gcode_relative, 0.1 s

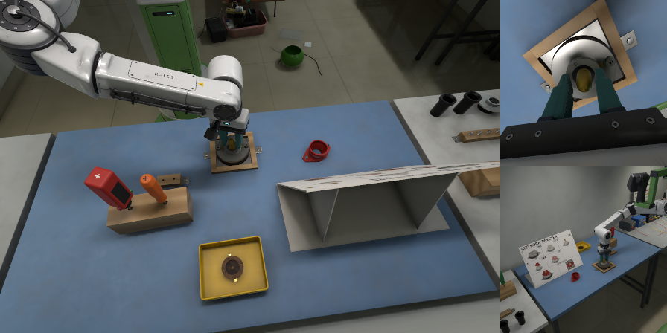R 673 228 57, 0 0 -100, -35 -94 0, 34. Base. Camera 1116 232 638, -52 6 -85, 12 99 -1

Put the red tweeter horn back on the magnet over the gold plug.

G91 G1 X0.3 Y-0.2 Z-0.4 A0.0 B0.0 C10.6 S33.9
